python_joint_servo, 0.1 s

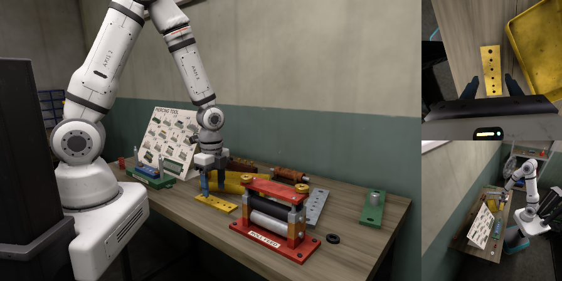R joints 59 23 138 0 19 -117, 238 -296 53, 0 1 -100, 84 -54 0, 59. Torso joints 540. Base. Camera -494 -453 402, 95 20 -25, 20 -98 -5
arm.servo_j([1.032, 0.400, 2.412, 0.007, 0.336, -2.041])
arm.gripper.move(0.059)
torso.move(0.540)
base.move(0.000, 0.000, 0.000)

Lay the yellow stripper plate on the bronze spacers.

arm.servo_j([1.033, 0.423, 2.407, 0.005, 0.318, -2.040])
